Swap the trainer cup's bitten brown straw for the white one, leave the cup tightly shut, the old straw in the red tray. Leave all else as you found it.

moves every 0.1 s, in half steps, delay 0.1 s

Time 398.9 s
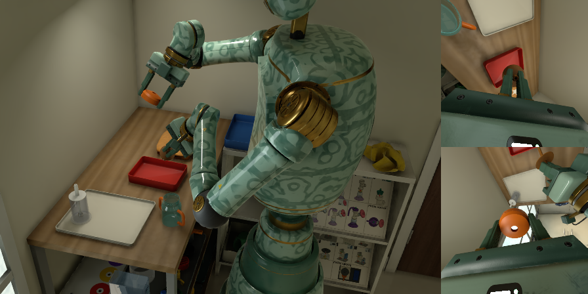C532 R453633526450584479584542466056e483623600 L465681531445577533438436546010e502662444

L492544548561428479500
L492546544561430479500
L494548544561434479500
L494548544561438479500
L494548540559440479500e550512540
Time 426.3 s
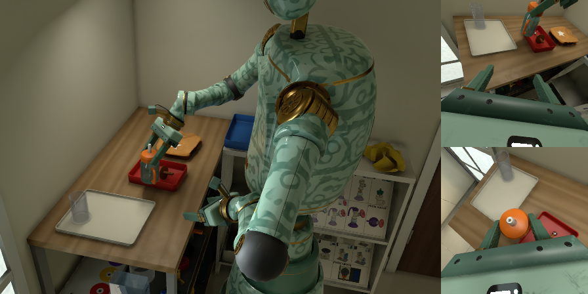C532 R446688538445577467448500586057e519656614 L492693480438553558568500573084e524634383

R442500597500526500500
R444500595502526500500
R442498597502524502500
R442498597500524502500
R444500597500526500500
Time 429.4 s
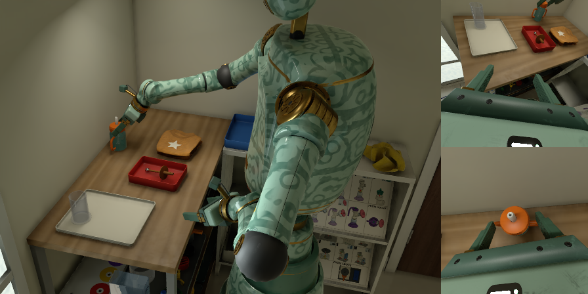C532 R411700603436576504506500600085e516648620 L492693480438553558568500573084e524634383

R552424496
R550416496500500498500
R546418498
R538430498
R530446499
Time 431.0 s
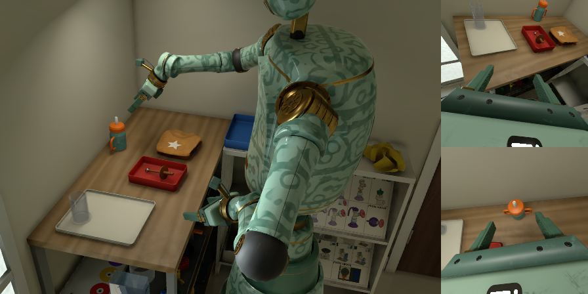C532 R426675602436577504506500600085e525638633 L492693480438553558568500573084e524634383

done
